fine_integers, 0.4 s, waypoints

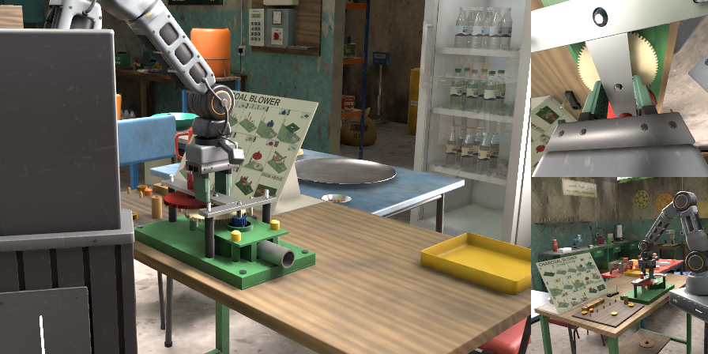R 196 -297 120, -1 -1 -100, -49 87 0, 40. Base. Camera -1087 -108 474, 95 -22 -24, -22 -97 1
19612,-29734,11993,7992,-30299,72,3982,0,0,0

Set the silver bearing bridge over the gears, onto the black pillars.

19600,-29739,11938,8022,-30409,48,5482,2,-7,-3
